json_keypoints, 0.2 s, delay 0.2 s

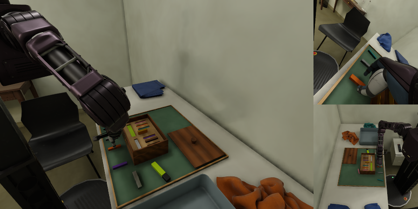R 223 -186 41, 0 1 -100, 40 92 0, 17, tips 12 19 104, 13 61 106, 6 36 62, -8 34 55, -18 33 50. Base. Camera -45 -729 573, 64 59 -49, 66 -75 -3
{"arm": {"points": [223.4, -187.0, 161.3, 215.5, -203.4, 41.3, 230.5, -169.2, 41.4], "thumb": [12.2, 18.6, 104.4], "index": [12.6, 60.7, 105.6], "middle": [5.6, 36.3, 62.3], "ring": [-8.4, 34.1, 55.2], "little": [-17.6, 32.9, 49.8]}, "base": [0.0, 0.0, 0.000]}

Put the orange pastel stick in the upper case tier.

{"arm": {"points": [224.1, -187.0, 151.8, 217.3, -201.6, 31.8, 230.3, -171.9, 31.9], "thumb": [12.2, 23.6, 104.4], "index": [12.6, 54.7, 105.6], "middle": [5.5, 36.6, 62.1], "ring": [-8.5, 34.0, 54.6], "little": [-17.5, 32.4, 49.9]}, "base": [0.0, 0.1, 0.000]}
